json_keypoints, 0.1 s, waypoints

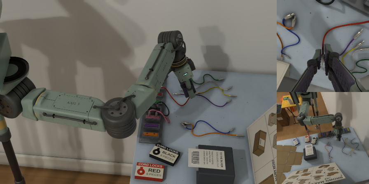R 838 128 71, 36 -7 -93, -16 98 -13, 7. Base. Camera 524 -974 1015, 8 76 -64, 99 -10 0
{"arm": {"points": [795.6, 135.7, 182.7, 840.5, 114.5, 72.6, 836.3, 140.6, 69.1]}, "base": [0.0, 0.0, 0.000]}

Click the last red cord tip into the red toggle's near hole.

{"arm": {"points": [736.9, 148.6, 186.0, 815.8, 134.8, 96.2, 803.3, 146.2, 85.6]}, "base": [-0.4, -0.5, 0.000]}
